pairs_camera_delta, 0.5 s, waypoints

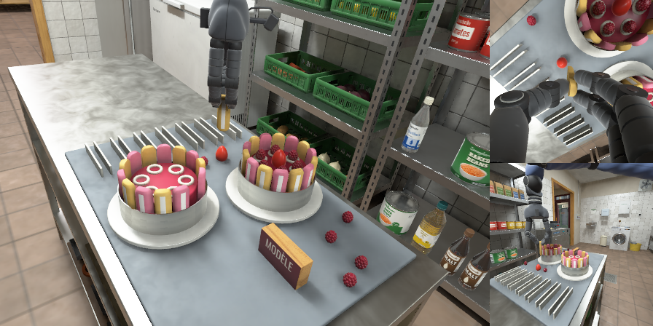R -39 -131 668, -9 84 53, -5 53 -85, 4, tips 0 -13 176, 15 13 178, -15 13 178. Base. Camera 434, 9 -83 -55

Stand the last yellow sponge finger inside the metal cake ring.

position x=-23 y=+58 z=-130 rotation rx=+4.4 ry=-43.6 rz=-28.3 grip=-4 thumb thumb_x=+0 thumb_y=+7 thumb_z=-3 index index_x=+0 index_y=-6 index_z=-2 middle middle_x=+0 middle_y=-6 middle_z=-2 | base forward=+0 left=+0 turn_left=+0.0
